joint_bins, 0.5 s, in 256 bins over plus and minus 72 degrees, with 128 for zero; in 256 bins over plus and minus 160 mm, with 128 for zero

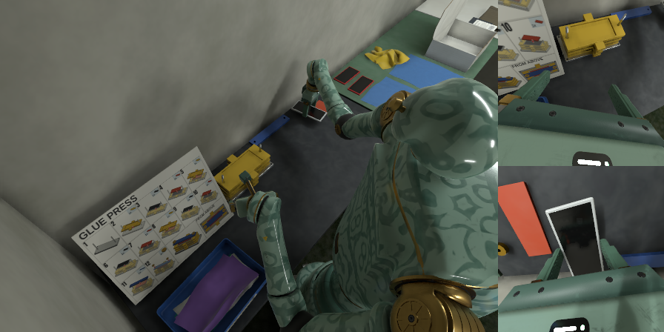R joints 20 31 57 69 137 129 96, 272 -679 51, 0 0 -100, 40 92 0, 69. L joints 35 4 -49 111 64 -104 33, 414 -88 181, 28 -55 -78, -89 -46 1, 110. Torso joints 383. Base. Camera 315 383 992, 13 -59 -80, -98 -21 0

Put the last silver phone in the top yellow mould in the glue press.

116 131 110 152 129 159 105 114 128 128 128 128 128 128 128 255 128 128 128 128
